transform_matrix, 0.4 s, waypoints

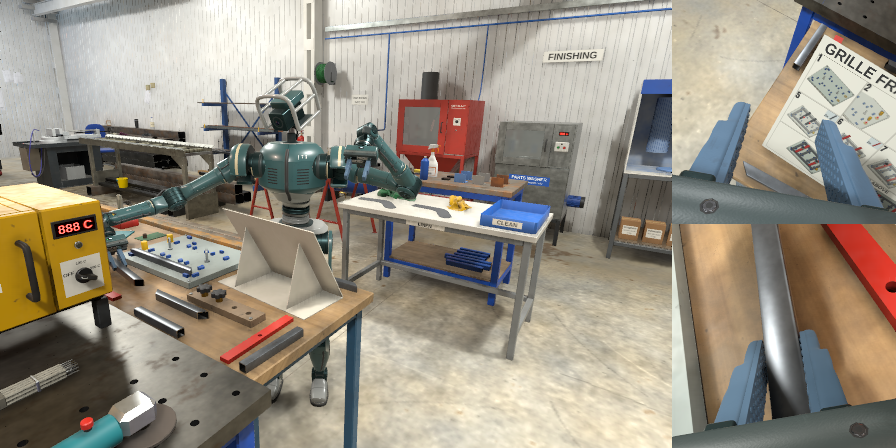R 494 -553 46, 50 60 -62, 76 -65 0, 25. L 474 290 395, 77 -17 -62, -20 -98 1, 49. Base. Camera 1812 316 619, -96 -6 -28, -7 100 2
right matrix: 0.403 0.764 0.504 0.494 0.472 -0.645 0.601 -0.553 0.784 -0.005 -0.621 0.046; gripper: 0.025
left matrix: 0.608 -0.199 0.768 0.474 -0.112 -0.980 -0.165 0.290 0.786 0.015 -0.618 0.395; gripper: 0.049
base: 0.000 0.000 0.000

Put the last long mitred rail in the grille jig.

right matrix: 0.377 0.787 0.488 0.452 0.487 -0.617 0.618 -0.535 0.787 0.005 -0.616 0.137; gripper: 0.000
left matrix: 0.608 -0.199 0.769 0.473 -0.111 -0.980 -0.166 0.290 0.786 0.015 -0.618 0.395
